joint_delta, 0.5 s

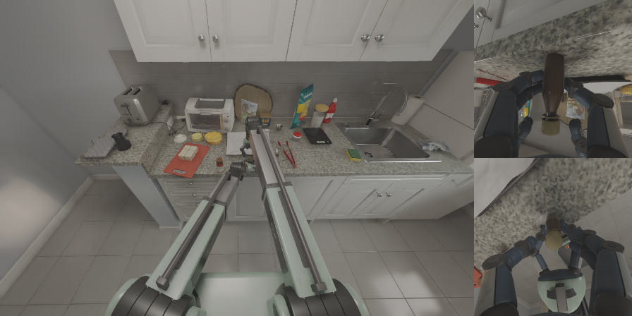R joints -7 93 271 0 -93 128, 736 -87 1019, 0 0 -100, -51 -86 0, 52, tips 0 -35 145, 12 34 147, -12 34 147. L joints -19 78 133 7 -29 -99, 732 -85 955, 70 -31 -64, 41 91 0, 26, tips 0 22 146, 12 -21 147, -12 -22 146. Torso joints 715. Camera 43 -1 1689, 72 -1 -70, -1 -100 0

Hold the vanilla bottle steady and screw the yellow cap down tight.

R500531499500469500499t500500500i500501500m500500500 L499503504498497502485t500489496i500508498m500508499
